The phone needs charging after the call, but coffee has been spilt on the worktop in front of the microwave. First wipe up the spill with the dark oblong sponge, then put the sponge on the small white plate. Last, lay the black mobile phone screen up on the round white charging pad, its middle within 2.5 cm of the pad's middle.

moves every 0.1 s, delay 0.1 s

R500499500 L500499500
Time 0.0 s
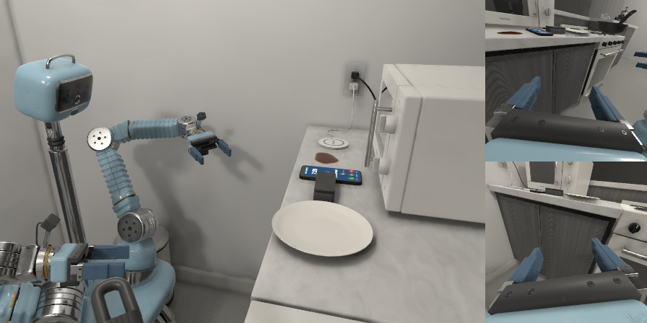C523 R439621403597512519522469407094e308641403 L478614529552519417415506448094e369613570

R500496500 L500496500
R500490500e500491500 L500490500e500491500
R500481500e500482500 L500481500e500482500
R500473500e500474500 L500473500e500475500
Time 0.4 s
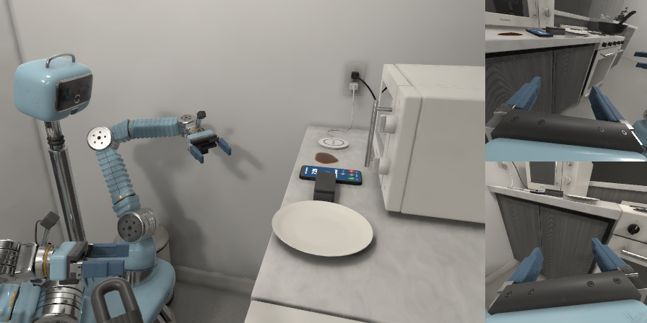C523 R439616403597512519522469407094e308637403 L478610529552519417415506448094e369610570

R500470500e501473501 L500470500e501474499
R500471500e501473501 L500470500e501475499
R500474500e500475500 L500473500e501476500
R500476500e500477499 L500476500e500476501
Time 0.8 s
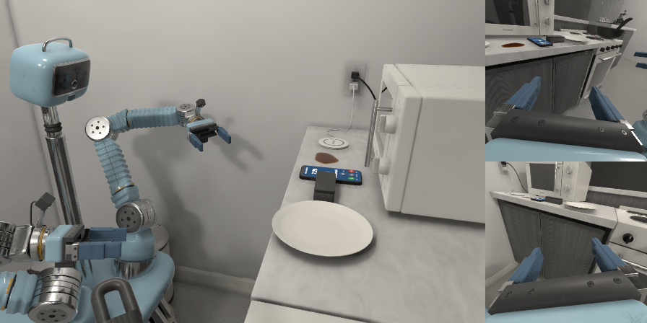C523 R439607403597512519522469407094e308627403 L478600529552519417415506448094e369601569

R500480500e499479498 L500481500e499477501
Re499486499 Le499484501
hold
hold
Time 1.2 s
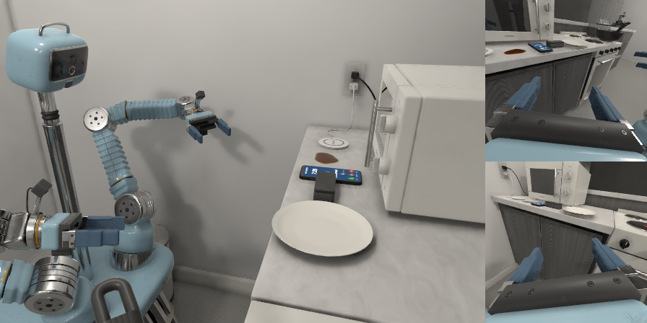C523 R439602403597512519522469407094e308622403 L478596529552519417415506448094e368595570

hold
hold
hold
L509497492501502501500
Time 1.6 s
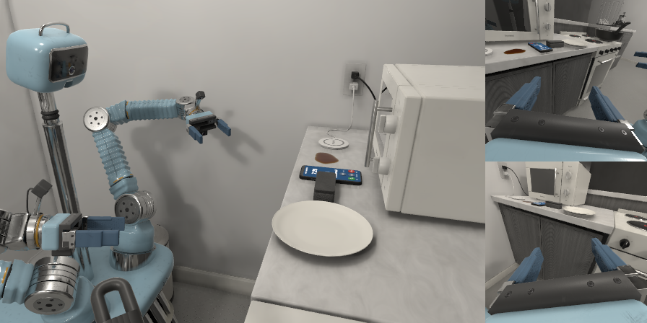C523 R439602403597512519522469407094e308622403 L478596529552519417415506448094e368595570

L519496484501505501500
L532494472502508502500
L539493466502510503500
L544492461503511503500
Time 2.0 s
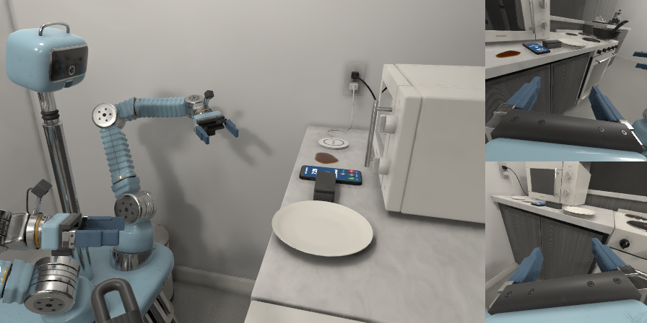C523 R439602403597512519522469407094e308622403 L487594520544523413410505456094e383589570

L546492459502511503500
L546492459502511503500
L546492460502510503500
L546492461502509502500
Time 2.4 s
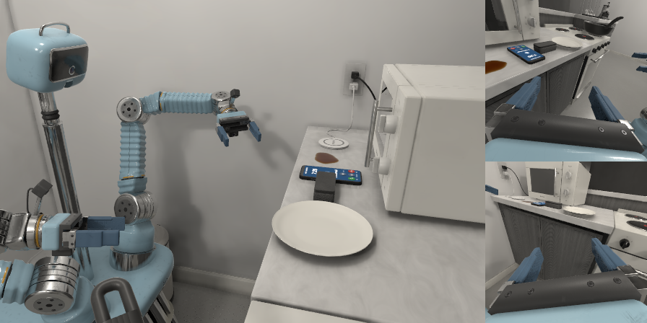C523 R439602403597512519522469407094e308622403 L505591505529528408405502470094e408583563

L547493461502507502500
L546493461501506501500
L547493461501505501500
L547492460500503501500
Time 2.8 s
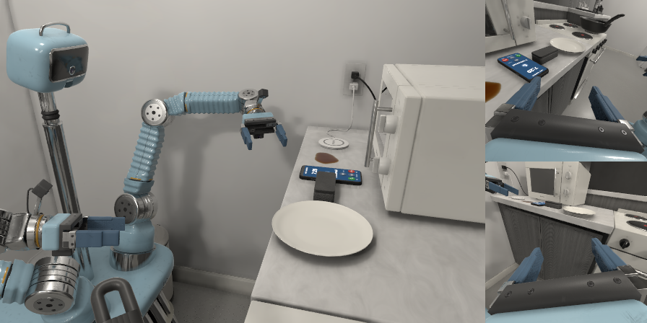C523 R439602403597512519522469407094e308622403 L522589489520531407402501480094e432584551

L548492461500502501500
L548492461
L547493464
L540493469
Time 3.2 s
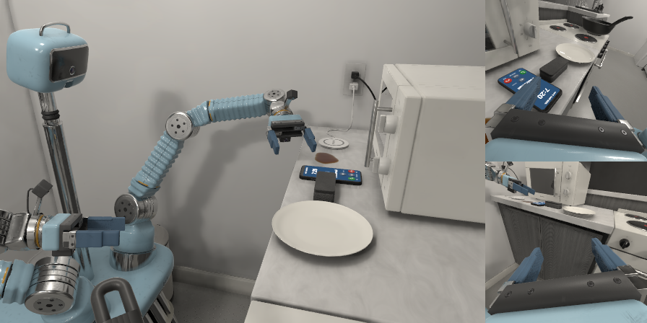C523 R439602403597512519522469407094e308622403 L540587474517532407402499482094e455593537

L530494477
R499498501 L516495488
hold
hold
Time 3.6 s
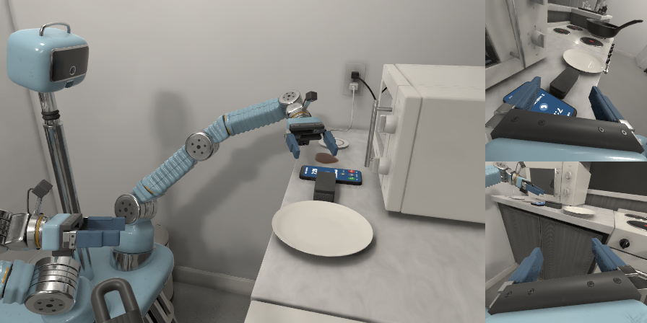C523 R439602403597512519522469407094e308622403 L548586468517531407402500482094e467603530

hold
hold
hold
hold
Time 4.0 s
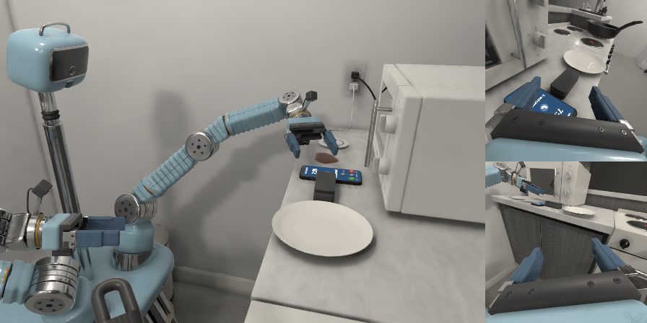C523 R439602403597512519522469407094e308622403 L548586468518531407402500481094e466603530

L499497502
hold
hold
hold
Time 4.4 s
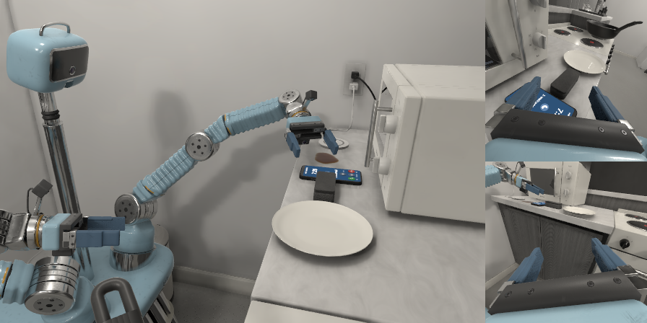C523 R439602403597512519522469407094e308622403 L548586468518531407402500481094e467603530

L502498491498500499500
L506498480495500499500
L512501465492500498500
L516505458491500498500
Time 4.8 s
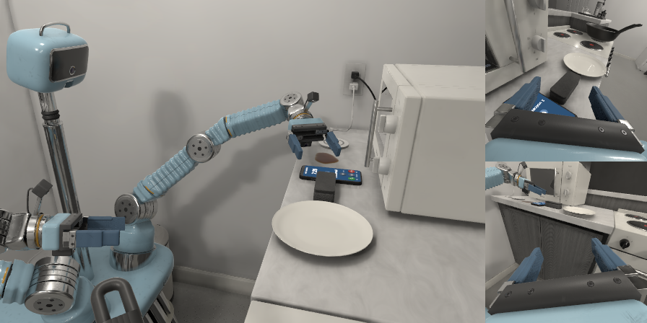C523 R439602403597512519522469407094e308622403 L551586459518524405402500481094e468605527

L513515462496500499500
L507522474502500500500
L501523486507500501500
L499521492508500502500
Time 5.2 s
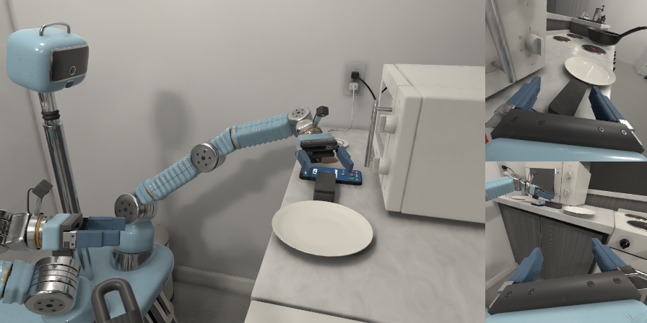C523 R439602403597512519522469407094e308622403 L554593450518526405402500482094e471609521

L499513497506500501500
hold
hold
L499498501500500500460
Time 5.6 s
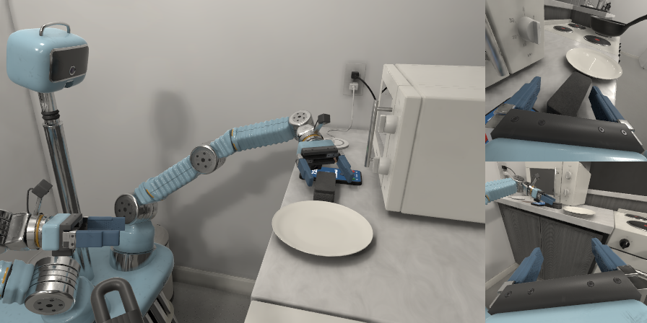C523 R439602403597512519522469407094e308622403 L554597449518531407402500482094e472610520

L499498501500500500460
L499499501500500500460
L499499501500500500460
L499498501500500500490
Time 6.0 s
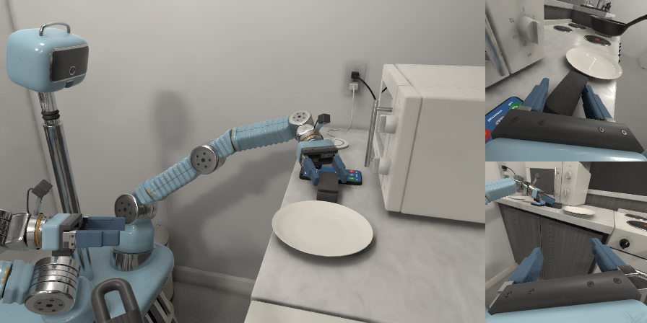C523 R439602403597512519522469407094e308622403 L554597449518531407402500482046e472609520

L499498501500500500490
L499499501500500500490
L499499501500500500490
L499499500500500500490
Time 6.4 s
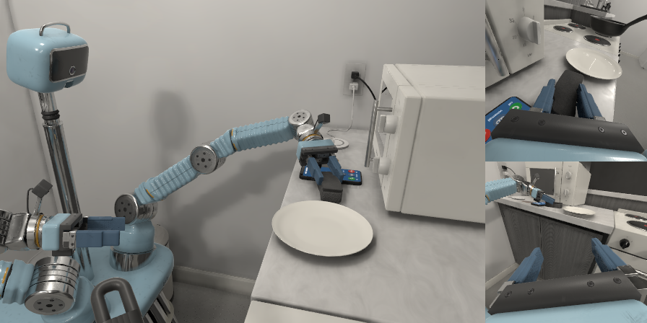C523 R439602403597512519522469407094e308622403 L554597449517531407402500482042e472609520

hold
hold
L500499501
L500499501500500500497
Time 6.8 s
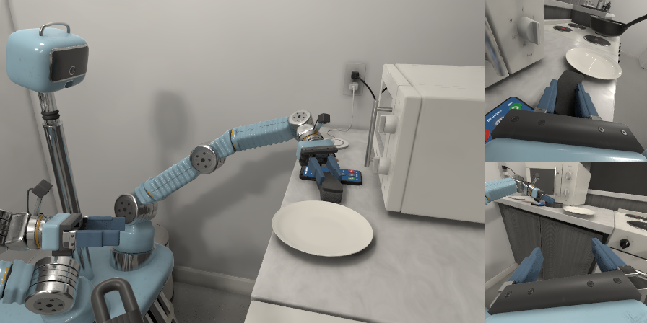C523 R439602403597512519522469407094e308622403 L554597449517531407402500482035e472610520

hold
hold
L496490501500498500496
L494480503500496500500
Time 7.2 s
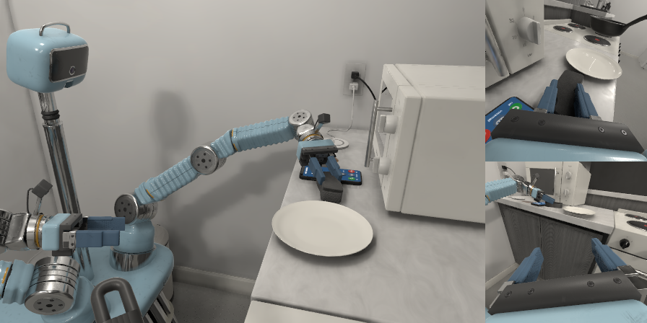C523 R439602403597512519522469407094e308622403 L554597449518531407402500481033e472609520

L492471510500491500500
L494471519500487500496
L498480531500483500500
L505492540500481500500
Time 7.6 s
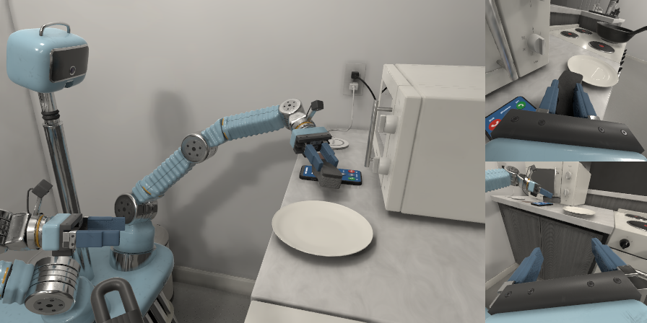C523 R439602403597512519522469407094e308622403 L552587455531531410406500467031e461598525

L508500545500480500500
L509502546500480500496e467477519
L508502546500480500500
L508501546501480500500
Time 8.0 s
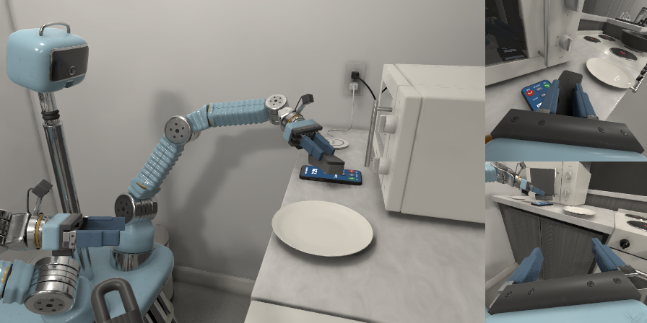C523 R439602403597512519522469407094e308622403 L556588472553531421417499444030e448588533

L508501546501480500500
L508501546500480500496
L508502546500480500500
L507502546500480500500
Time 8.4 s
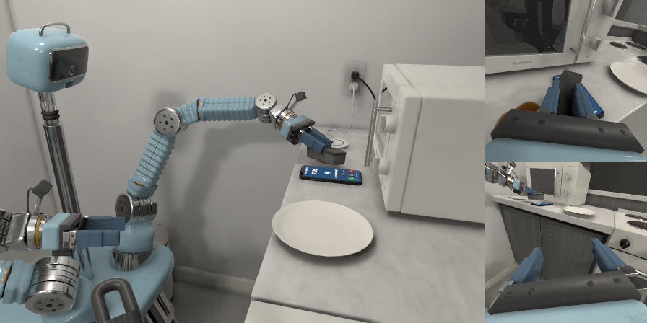C523 R439602403597512519522469407094e308622403 L560589491574531440437500422028e439584539

L507507543501483500500
L507514537500486500496
L506520526500491500500
L504520516
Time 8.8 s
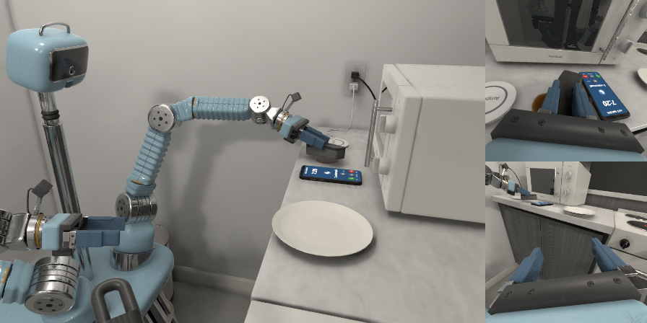C523 R439602403597512519522469407094e308622403 L562594503582531452450500413027e435583542

L502513507
L501505502500500500496
L500502501
hold
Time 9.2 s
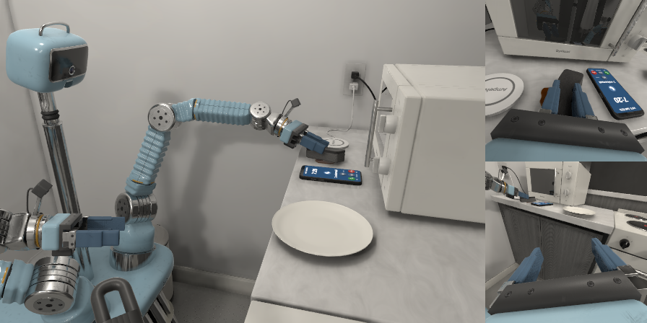C523 R439602403597512519522469407094e308622403 L563597504583530453451500413026e435583543

hold
L503501503501498500500
L506500507501496500500
L509500512500493500500
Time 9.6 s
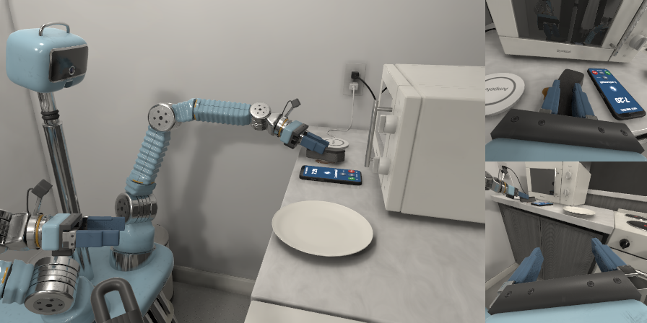C523 R439602403597512519522469407094e308622403 L564597505584530455453500412026e435583543

L512501516500491501500
L511501515500491501500
L509501511501494500500
L502501503501499500500
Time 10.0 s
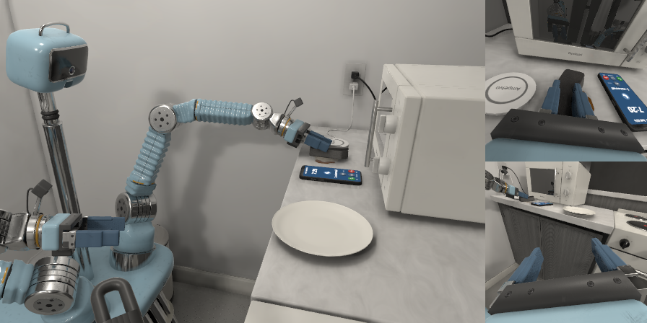C523 R439602403597512519522469407094e308622403 L567597510588531464462499408026e436583540

L495501494501504500500
L488501485501509500500
L485501480500513500500
L482500478500514501500
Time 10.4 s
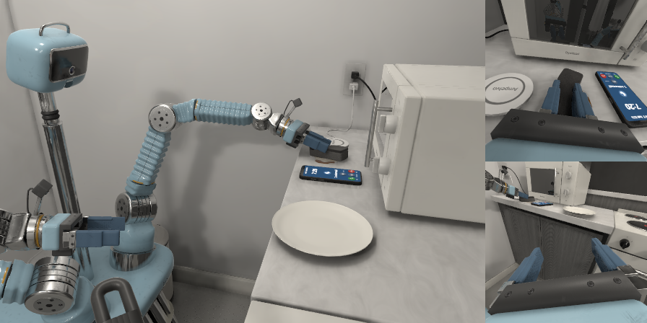C523 R439602403597512519522469407094e308622403 L564598505584530455452501412026e435583543

L481500477500515501500
L483500478500513501500
L487501483500510501500
L495500493500504501500
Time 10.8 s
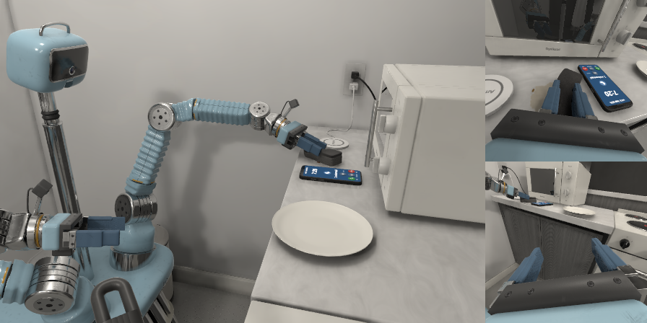C523 R439602403597512519522469407094e308622403 L559597499577531444441501419026e435583545

L504498505500497501500
L510487512500492501500
L510476510500491500500
L505470494500493500500
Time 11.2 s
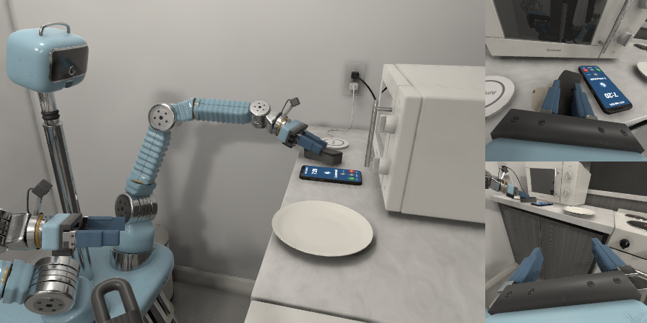C523 R439602403597512519522469407094e308622403 L562592502581531451448500415026e435583543

L498475473500495499506
L492484454
L488490444
L487494440499500500500
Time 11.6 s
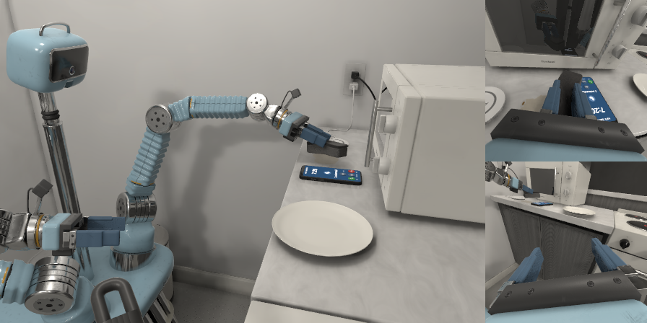C523 R439602403597512519522469407094e308622403 L559587485583531453451501413025e434582535

L487495439
L487495440
L487495442
L489495451e494503459
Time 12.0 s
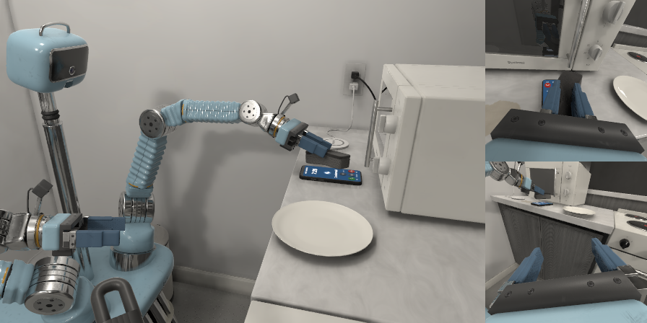C523 R439602403597512519522470407094e308622403 L554586462583531453450500413025e433581522

L492496464e494504465
L495497481
L497498493
hold
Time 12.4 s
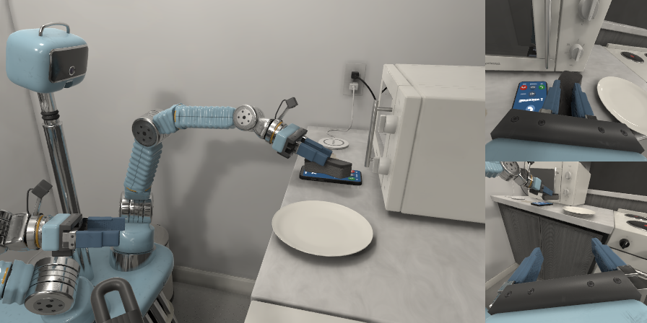C523 R439602403597512519522470407094e308622403 L553585455583531453451500413025e431582513

hold
hold
L502499512500499500500
L505500525500498500500
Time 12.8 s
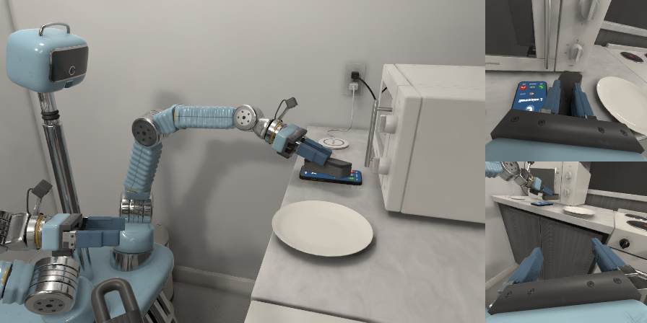C523 R439602403597512519522470407094e308622403 L553585457583531454451500413025e431582513

L510501543500497500500
L512502554500497500500
L514503561500496500500
L514503562500496500500
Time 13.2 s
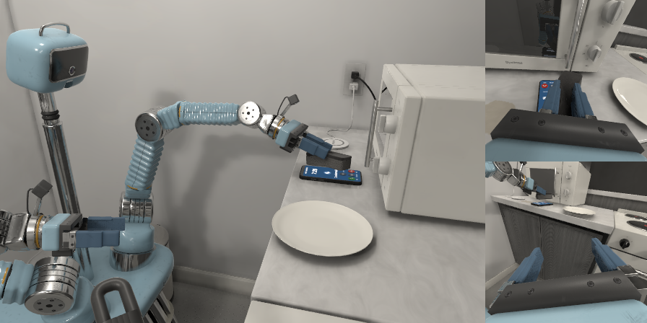C523 R439602403597512519522470407094e308622403 L557587474585531457454500411025e432581523

L515503562500496500500
L515503563500496500500
L515503563500496500500
L514503561500496500500
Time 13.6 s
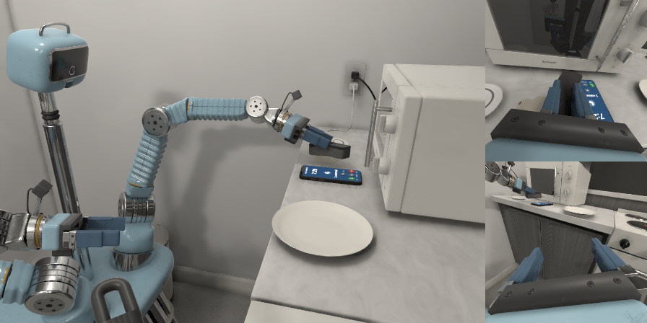C523 R439602403597512519522469407094e308622403 L564588497587531461459500409025e435582533

L513509554500496500500
L511515545500497500500
L507521529
L503522515
